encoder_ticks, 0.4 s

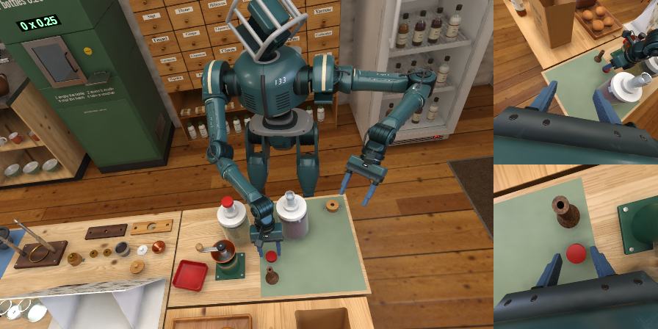R joints 62 -9 -63 43 -140 77 35, 597 51 42, 26 5 -97, 20 -98 0, 54. L joints 63 87 -62 119 -92 46 2, 479 325 252, 62 -35 -70, -50 -86 -1, 68. Torso joints 421. Base. Camera 1124 272 1116, -64 -27 -72, -21 96 -17
2753,1943,1337,2534,452,2919,2448,54,2768,3038,1342,3399,998,2576,2067,68,421,0,0,2048

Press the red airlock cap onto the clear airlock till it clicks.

2739,1927,1327,2481,448,2871,2434,54,2768,3038,1342,3399,998,2577,2067,68,421,0,0,2048
